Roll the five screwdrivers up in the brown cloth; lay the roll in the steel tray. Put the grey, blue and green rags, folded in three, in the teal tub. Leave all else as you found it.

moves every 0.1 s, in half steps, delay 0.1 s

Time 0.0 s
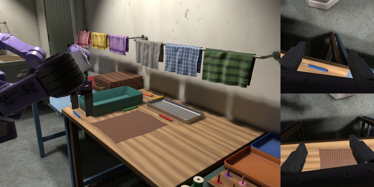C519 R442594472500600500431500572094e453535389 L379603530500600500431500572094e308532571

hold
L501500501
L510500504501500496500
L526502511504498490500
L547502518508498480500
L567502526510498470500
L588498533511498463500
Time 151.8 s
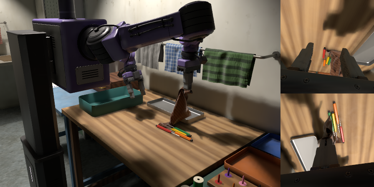C519 R552581505500600500420500439002e539506424 L497605546526591467579499561060e412556609

hold
hold
hold
hold
hold
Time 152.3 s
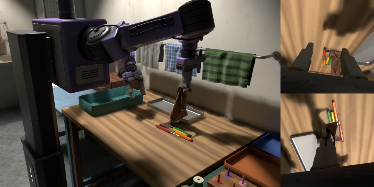C519 R551580505500600500420500439002e538506425 L497605546526591467579499561060e412556609

hold
hold
hold
hold
hold
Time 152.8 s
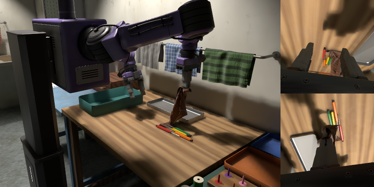C519 R551580505500600500420500439002e538506425 L497605546526591467579499561060e412556609

hold
hold
hold
hold
hold
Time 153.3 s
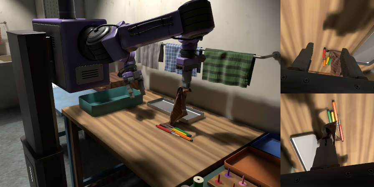C519 R551580505500600500420500439002e538506425 L497605546526591467579499561060e412556609

hold
hold
hold
hold
hold
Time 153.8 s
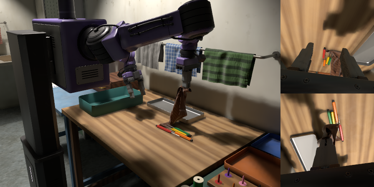C519 R551580505500600500420500439002e538506425 L497605546526591467579499561060e412556609

hold
hold
hold
hold
hold
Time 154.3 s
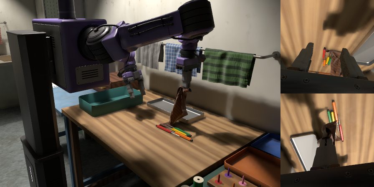C519 R551580505500600500420500439002e538506425 L497605546526591467579499561060e412556609

hold
hold
hold
hold
hold
R489490514e503500508 L482488521501500501497
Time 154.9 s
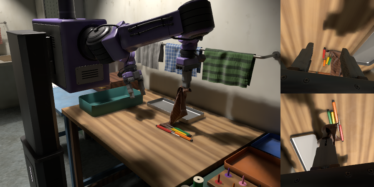C519 R551580505500600500420500439002e538506425 L497605546526591467579499561060e412556609

R478480526 L464476543501500501496
R468474536 L450468560503500503500
R462474538 L444470560503502503500e435466520
R462476538 L444472557504502504500e438468515
R462478536 L444474554504500504496e434470510
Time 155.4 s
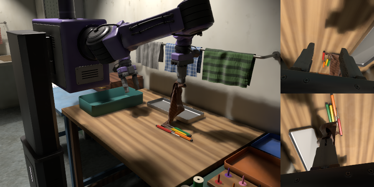C519 R545575512500600500420500439002e539503429 L489599556525592469579499561056e403550613

R463482534 L444478551504500504500
R459486536 L442482550504500504500
R458492537 L441488549504500504500
R455496540 L441492549504500504500
R454500539e500490542 L440496547501500501500
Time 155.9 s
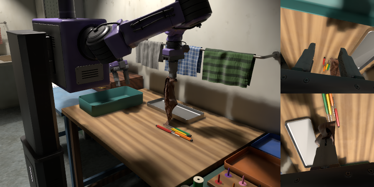C519 R536572520500600500420500439002e539498437 L476595568522593472579499561052e387543614

R449500537e499492544 L438498543499500499497
R444500537e497490545 L432498537494500497500
R441498537e493486547 L428500533494500497500
R438498537e492484548 L424500529494500497500
R437500536e490486550 L421500526496500496500
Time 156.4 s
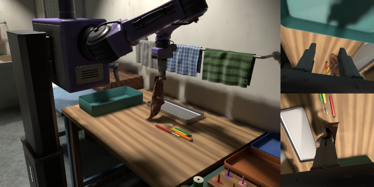C519 R524572529500600500420500439002e538495448 L461595577524593470579499561049e368534611

R434500536e489486551 L420500525496500496500
R434500533e486486551 L422500519494500497500
R432500532e483486551 L446500512496500499500
R432498532e481486551
R434500530e479488550 L494500503
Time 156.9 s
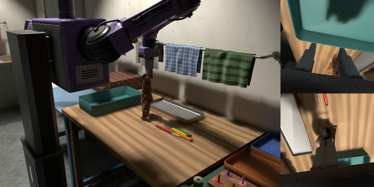C519 R509572536500600500420500439002e536492460 L445595581526591467579499561049e351521601

R438500529e478488548
R438500526e478490545
R438500523e479490544
R439500522e478492543
R441502520e476494541
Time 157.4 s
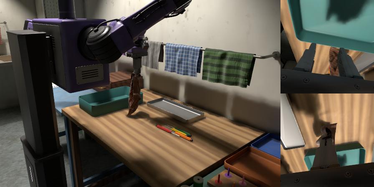C519 R495572543500600500420500439002e531489471 L445595582526591467579500561049e350521600

R439508519e475496543
R439512516e475496540
R456508510e483498528
hold
R496500499
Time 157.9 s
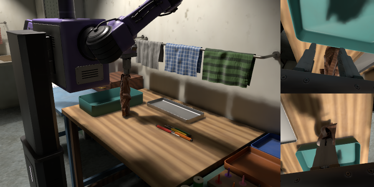C519 R483574546500600500420500439002e525488480 L445595582526591467579500561049e350521600

hold
hold
R500500500
hold
hold
